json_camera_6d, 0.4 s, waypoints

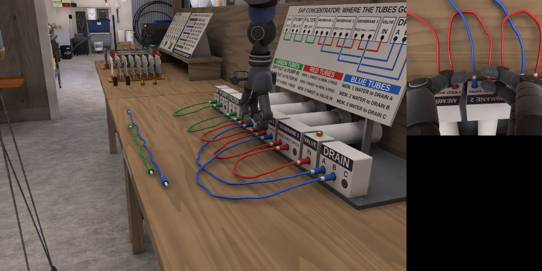R 153 -28 1045, -1 93 36, -23 -35 91, 26, tips 0 -25 159, 15 22 160, -15 24 160. Base. Camera 391, 0 -95 -32
{"arm": {"position": [0.153, -0.028, 1.045], "rotation": [-0.973, 0.080, -0.218, -0.232, -0.353, 0.906], "gripper": 0.026, "thumb": [0.000, -0.025, 0.159], "index": [0.015, 0.022, 0.160], "middle": [-0.015, 0.024, 0.160]}, "base": [0.000, 0.000, 0.000]}

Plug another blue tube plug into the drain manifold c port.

{"arm": {"position": [0.078, -0.033, 0.983], "rotation": [-0.986, -0.051, 0.160, 0.168, -0.318, 0.933], "gripper": 0.023, "thumb": [0.000, -0.024, 0.158], "index": [0.015, 0.023, 0.160], "middle": [-0.015, 0.022, 0.160]}, "base": [0.000, 0.000, 0.000]}
